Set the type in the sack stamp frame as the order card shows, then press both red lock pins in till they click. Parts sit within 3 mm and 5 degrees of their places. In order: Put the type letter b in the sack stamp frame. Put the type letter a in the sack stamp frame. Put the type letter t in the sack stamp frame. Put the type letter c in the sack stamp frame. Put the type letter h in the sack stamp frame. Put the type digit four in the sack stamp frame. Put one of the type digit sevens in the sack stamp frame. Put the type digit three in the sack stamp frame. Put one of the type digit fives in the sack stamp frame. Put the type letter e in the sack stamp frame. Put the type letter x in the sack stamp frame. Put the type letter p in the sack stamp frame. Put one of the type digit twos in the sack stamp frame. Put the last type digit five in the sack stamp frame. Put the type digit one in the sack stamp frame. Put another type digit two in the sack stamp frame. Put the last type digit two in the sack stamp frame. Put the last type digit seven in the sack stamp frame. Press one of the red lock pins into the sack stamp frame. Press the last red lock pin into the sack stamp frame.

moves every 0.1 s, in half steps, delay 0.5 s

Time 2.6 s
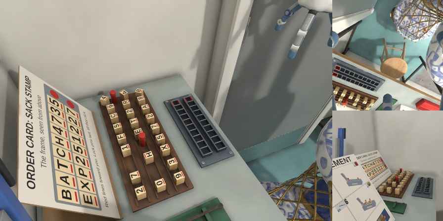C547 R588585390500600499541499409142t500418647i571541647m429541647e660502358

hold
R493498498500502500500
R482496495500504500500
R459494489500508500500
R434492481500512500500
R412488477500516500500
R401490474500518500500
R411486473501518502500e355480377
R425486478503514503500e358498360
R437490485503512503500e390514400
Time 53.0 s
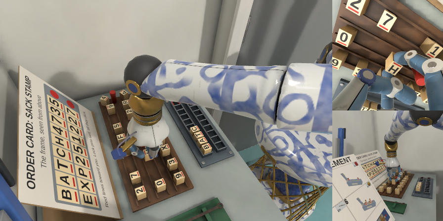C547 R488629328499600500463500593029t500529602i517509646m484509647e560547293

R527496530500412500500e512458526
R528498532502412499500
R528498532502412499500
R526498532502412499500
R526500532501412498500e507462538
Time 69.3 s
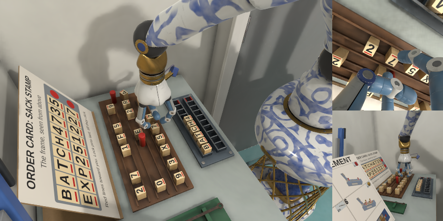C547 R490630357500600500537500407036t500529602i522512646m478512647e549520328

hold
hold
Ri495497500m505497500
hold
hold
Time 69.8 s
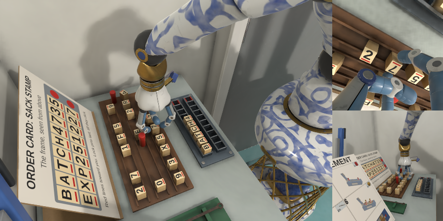C547 R490635357500600500537500407036t500529602i522512646m478512647e547522329

hold
Ri497499500m503499500
Ri496499500m504499499
Ri494498500m505498499
Ri494498499m506498498
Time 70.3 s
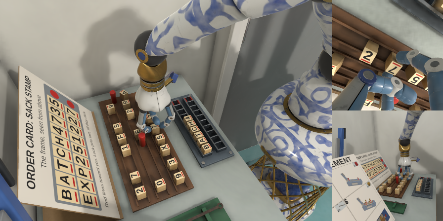C547 R490635357500600500537500407032t500529602i519511646m481511647e547522329

Ri493499498m507499498
Ri493499497m507499497
hold
hold
R500490500
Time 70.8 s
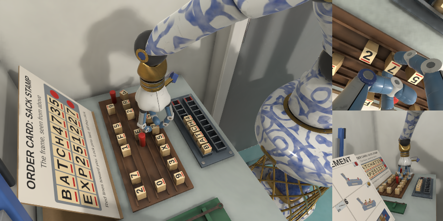C547 R490635357500600500537500407029t500529602i517509648m483509647e547522329

R500474500
R500450500e524482497
R505432503e533472499
R527434515e544460508
R552444529500498500500e554452520
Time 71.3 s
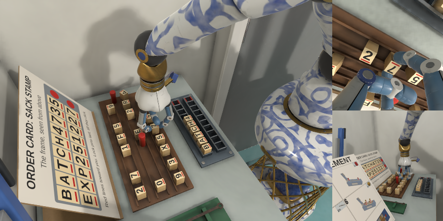C547 R490635357500600500537500407028t500529602i517509647m483509647e547522329

R576470541e555454526
R586494546
R577516543502500499500
R562530536
R540534522
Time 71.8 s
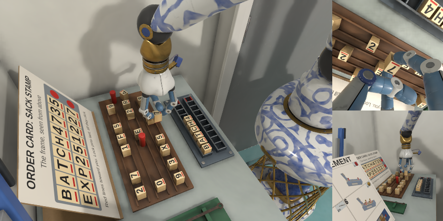C547 R493621359499600500537500407028t500529602i517509647m483509647e554516329

R517528510
R505516503
hold
R500500500500498500500
hold
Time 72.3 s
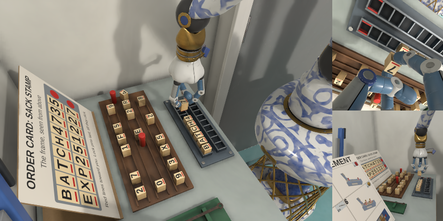C547 R512623369498600500538501407028t500529602i517509647m483509647e565506337

hold
R498508499499502498500
R498518499
R498524499
R500522500
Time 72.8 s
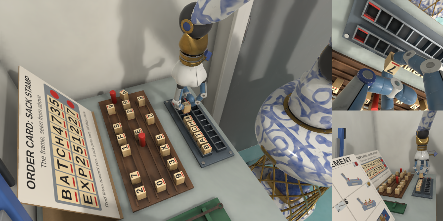C547 R513626370499600501539501408028t500529602i517509647m483509647e563507338

R500518500e487510491
R500514500
R500514500
R500514500
R500514500
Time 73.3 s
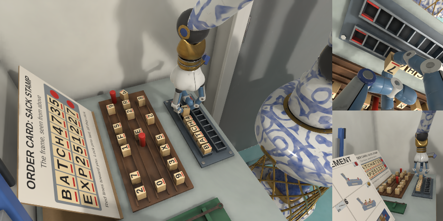C547 R512629370500600500538500407028t500529602i517509647m483509647e561509337

R500512500
hold
R500502500
hold
hold
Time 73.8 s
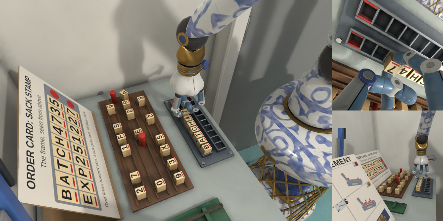C547 R512633370500600500538500407028t500529602i517509647m483509647e557511336

Ri504502500m496502500
Ri507504500m493504500
Ri509505500m491505500
Ri505503500m495503500
Ri500501500m500501500
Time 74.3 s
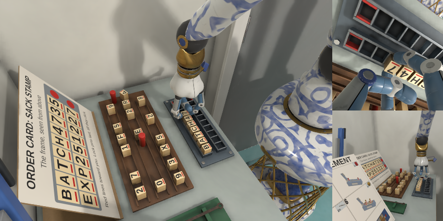C547 R512635370500600500538500407028t500529602i517509647m483509647e556512336

Ri497499500m503499500
hold
Ri498499499
hold
hold
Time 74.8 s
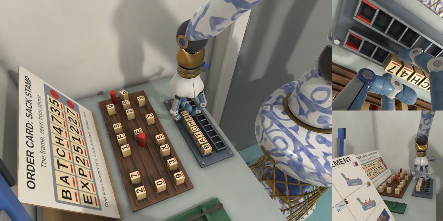C547 R512635370500600500538500407040t500529602i524513647m475513647e556512336

R500490500
R499476498
R497456488
R493446475
R487452446
R479466419e531498462
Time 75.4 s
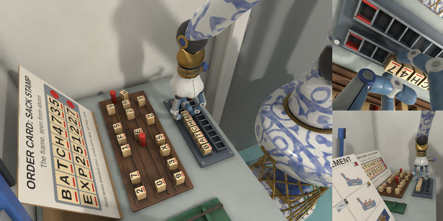C547 R512635370500600500538500407036t500529602i521512646m478512647e556512336

R473482404e520508453
R472494402e512514455
R474500401e504518457
R475506403498498501500e501520458
R477514413e495522462
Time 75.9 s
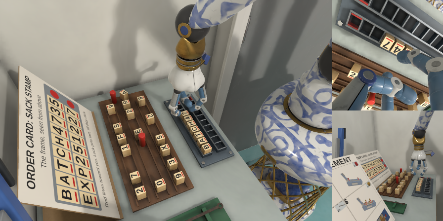C547 R510623362499600500538501407036t500529602i521512646m478512647e565507335

R480520429e491524467
R487522456e490520478
R493520477e490514488
R498512494e495506495
hold
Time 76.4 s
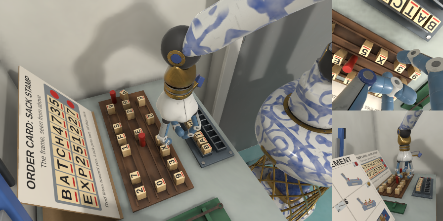C547 R504623336500600501539501408036t500529602i521512646m478512647e568511323

hold
hold
R502502501500502500500
R505506503
R505510503500502500500
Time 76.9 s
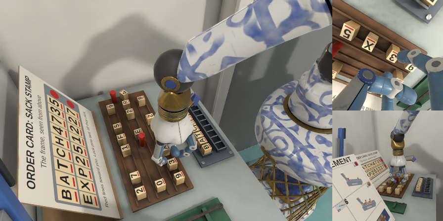C547 R501628328500600501539501408036t500529602i521512646m478512647e566516317

R503512503
R501518502
R500522500
R499522498
R500518500
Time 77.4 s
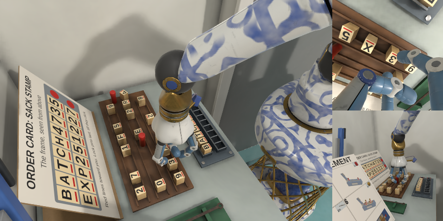C547 R502628328500600500538500407036t500529602i521512646m478512647e566516317

R500514500
R500510500
hold
hold
hold
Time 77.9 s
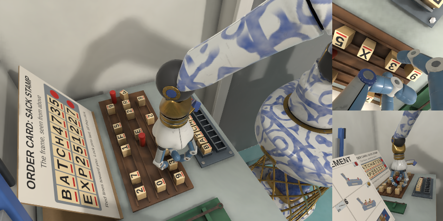C547 R502633328500600500537500407036t500529602i521512646m478512647e563518316

Ri496498500m505497500
hold
hold
Ri498499500m502499500
Ri497498500m503499499
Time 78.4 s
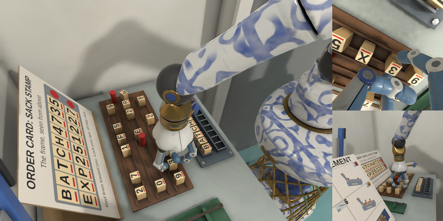C547 R502635328500600500537500407036t500529602i521512646m478512647e562519316

Ri496498500m504499499
Ri494497500m506499499
Ri494498499m507500498
Ri493498498m507500498
Ri493500496m508500497
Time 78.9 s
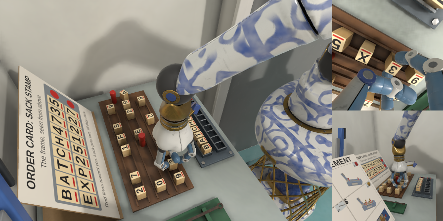C547 R502635328500600500537500407031t500529602i518510647m482510647e562519316

hold
hold
R500486500
R501470502
R502444508
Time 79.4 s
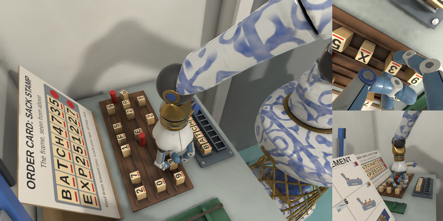C547 R502635328500600500537500407029t500529602i517508648m483510647e562519316

R503426518e535468521
R510434551499502498500e527468530
R516454587e514470542
R518476609502502499500
R522490614504502499500
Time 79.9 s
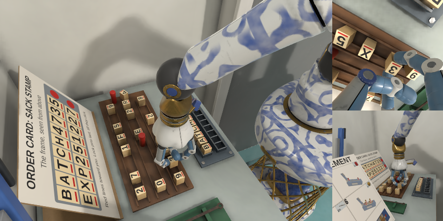C547 R502631328500600500537500407029t500529602i517509647m484510647e564517317

R522500614504504499500
R522506612e477496536
R519518603501502498500
R516528587504502499500
R510532557
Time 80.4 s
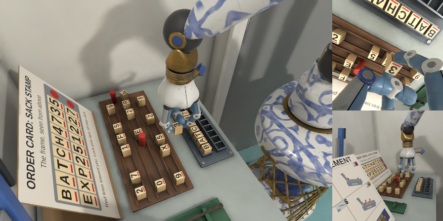C547 R505618347500600500536500407029t500529602i517509647m484510647e569509326

R506528527
R502516508
hold
hold
hold
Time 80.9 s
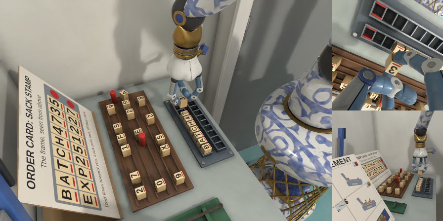C547 R510623373500600501534501406029t500529602i517509647m484510647e563508336

R500512500497500503500
R500522500493498506500
R501524502495498505500
R500520500
R499518498
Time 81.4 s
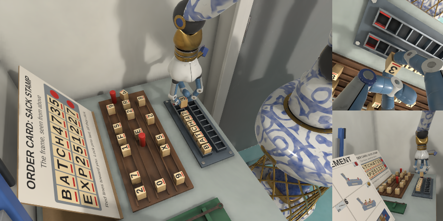C547 R510625375500600502534502406029t500529602i517509647m484510647e560509338

R500516500
R500514500
R500514500
R500514500
R500512500e496500514
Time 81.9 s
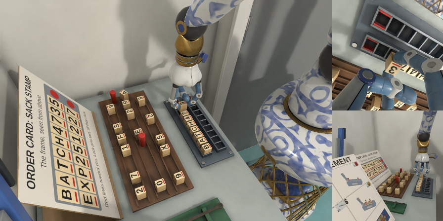C547 R510631375497600499535500406029t500529602i517509647m484510647e557510340

hold
hold
R500500500
hold
Ri504502500m496502500
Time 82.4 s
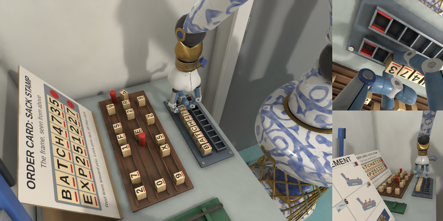C547 R510635375497600499535500406029t500529602i517509647m484510647e554511341

Ri507504500m493504500
Ri509505500m491505500
Ri505503500m495503500
Ri500501500m499500500
Ri497499500m502498500
Rm503498500
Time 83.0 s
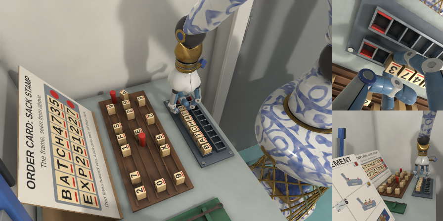C547 R510635375497600499535500406030t500529602i518509647m483510647e554511342

Ri498499500
hold
Ri499500500
hold
hold
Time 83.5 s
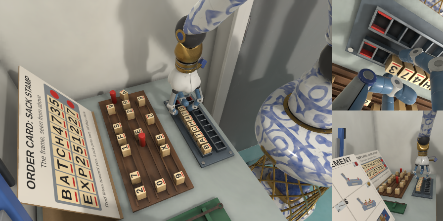C547 R510635375497600499535500406039t500529602i524513647m477514647e554511342

R500488500
R500476500
R496456493
R488442480
R472448454499498498500
R458464431e512504461
R449482415501498498500
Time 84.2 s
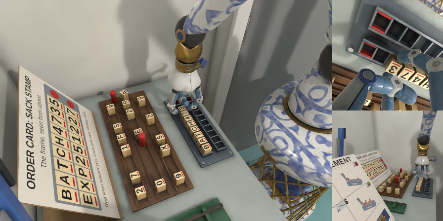C547 R510634375497600499535500406036t500529602i521512647m479512647e555511342

R448496413501496498500
R453512422
R461522436499498498500
R476524459
R488522480
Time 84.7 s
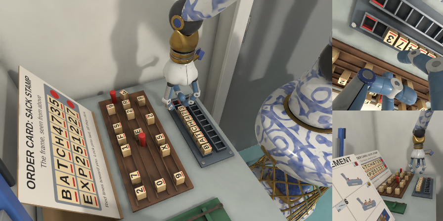C547 R505623366498600499535500406036t500529602i521512647m479512647e562508338

R497512497
hold
R500500500
hold
hold
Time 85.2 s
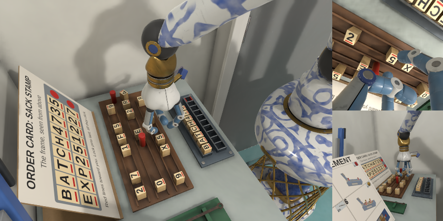C547 R495626348500600500537500407036t500529602i521512647m479512647e557514328

R499508498e495508491
R497518497
R497524497
R500524500
R501522502
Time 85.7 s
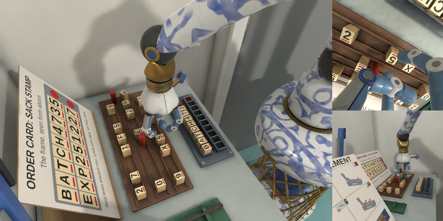C547 R494627348500600500537500407036t500529602i521512647m479512647e556515328

R500518500
R500514500
R500510500
hold
hold
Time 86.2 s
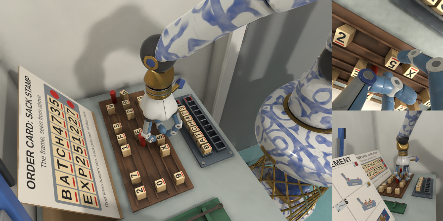C547 R494632347500600500537500407036t500529602i521512647m479512647e554518326

hold
Ri495497500m505497500
hold
hold
hold
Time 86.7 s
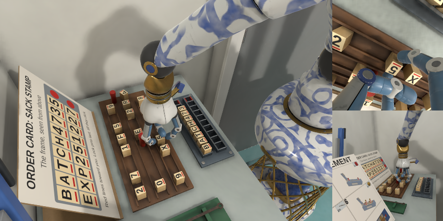C547 R494635347500600500537500407036t500529602i521512647m479512647e552519326

Ri496499499m503499499
Ri495498499m504498498
Ri494498499m505498498
Ri493499498
Rm506499498
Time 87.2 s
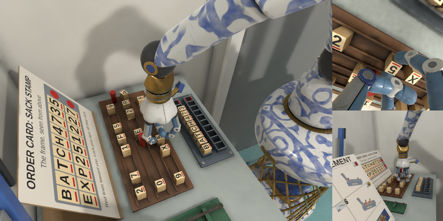C547 R494635347500600500537500407030t500529602i518510647m482510647e552519326

Ri493500497m507500497
hold
hold
R500490500
R500476500
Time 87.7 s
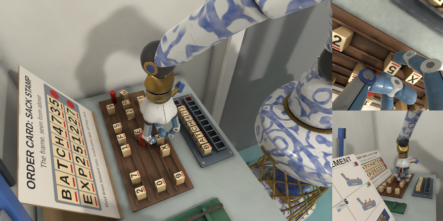C547 R494635347500600500537500407029t500529602i517509647m482509647e552519326

R502452499
R503434503
R511432526e533470515
R522444550
R533466572501500498500
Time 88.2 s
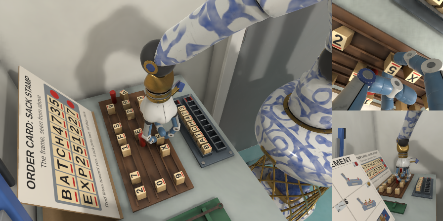C547 R494634347500600500537500407029t500529602i517509647m483509646e552519327

R541486586
R543500592
R540508590502498499500
R536520581e489498526
R528530563
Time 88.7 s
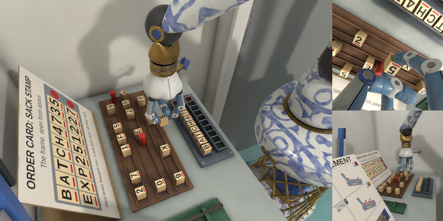C547 R497619354499600500537500407029t500529602i517509647m483509646e560511331

R519532538
R509526518502500499500
hold
R500504500
hold
